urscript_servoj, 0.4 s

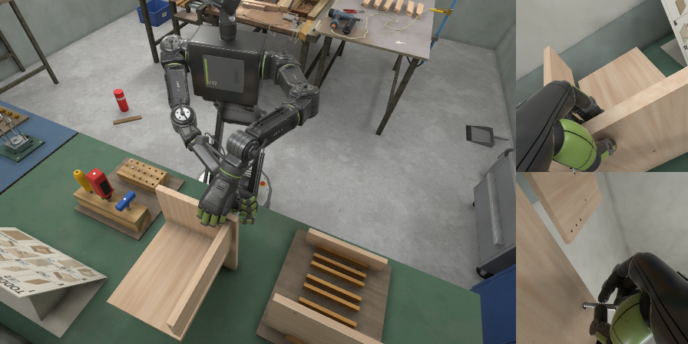R joints 69 -19 -99 32 -73 -48 39, 682 189 1061, 82 -13 55, 18 98 -3, 0, tips 18 36 106, 19 54 108, 7 44 67, -10 42 60, -21 40 54. L joints 104 22 -99 54 97 -53 24, 698 114 1087, 2 -18 -98, -97 22 -6, 11, tips 16 -32 123, 20 -58 125, 5 -59 124, -13 -59 121, -28 -58 110. Torso joints 416. Base. Camera 1086 289 1778, -63 -8 -77, -19 98 6
servoj([1.1980, -0.3291, -1.7261, 0.5560, -1.2755, -0.8360, 0.6776]) # right
rq_move(255) # right
set_thumb([0.018, 0.036, 0.106]) # right
set_index([0.019, 0.054, 0.108]) # right
set_middle([0.007, 0.044, 0.067]) # right
set_ring([-0.010, 0.042, 0.060]) # right
set_little([-0.021, 0.040, 0.054]) # right
servoj([1.8170, 0.3897, -1.7325, 0.9470, 1.6966, -0.9273, 0.4109]) # left
rq_move(225) # left
set_thumb([0.016, -0.032, 0.123]) # left
set_index([0.020, -0.058, 0.125]) # left
set_middle([0.005, -0.059, 0.124]) # left
set_ring([-0.013, -0.059, 0.121]) # left
set_little([-0.028, -0.058, 0.110]) # left
set_torso([0.416])
set_base([0.000, 0.000, 0.0000])

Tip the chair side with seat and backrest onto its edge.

servoj([1.1944, -0.3508, -1.7526, 0.4995, -1.3147, -0.8542, 0.7279]) # right
set_thumb([0.018, 0.039, 0.106]) # right
set_index([0.020, 0.051, 0.107]) # right
set_middle([0.007, 0.044, 0.068]) # right
servoj([1.8138, 0.3914, -1.7375, 0.9484, 1.6950, -0.9335, 0.4135]) # left
rq_move(254) # left
set_thumb([0.019, -0.076, 0.099]) # left
set_index([0.020, -0.031, 0.110]) # left
set_middle([0.005, -0.043, 0.116]) # left
set_ring([-0.012, -0.052, 0.118]) # left
set_little([-0.027, -0.054, 0.109]) # left
set_base([0.000, 0.000, 0.0002])
